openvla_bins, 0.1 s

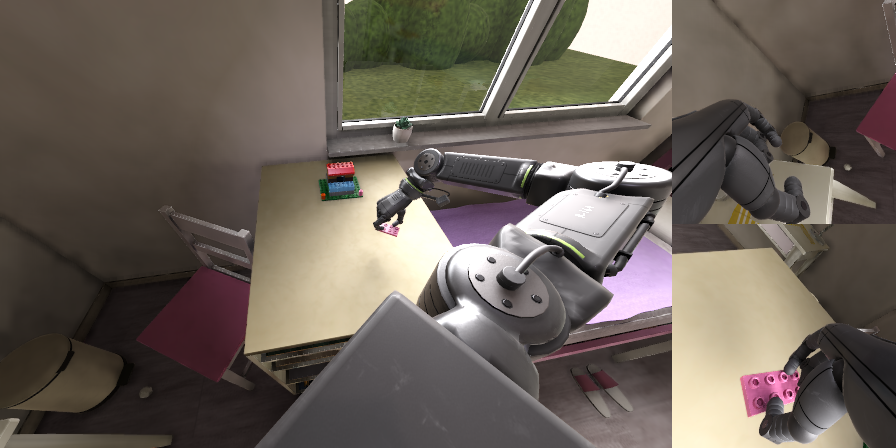R 147 11 645, 0 68 73, -94 25 -23, 16, tips 14 19 91, 14 58 92, 6 37 55, -8 34 50, -18 33 45. L -586 228 206, 1 67 74, 77 46 -43, 22, tips 14 -16 90, 13 -63 92, 5 -37 63, -8 -34 55, -18 -33 50. Base. Head -45 48. Camera 1383, 0 -67 -74

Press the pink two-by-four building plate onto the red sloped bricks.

124 118 130 129 144 145 5 128 128 128 128 128 128 128 128 128 128 128 128 128 128 128 128 128 128 128 128 128 71 128 128 128 128 128 128 128 128 128 128 128 128 128 128 128 128 128 128 128 128
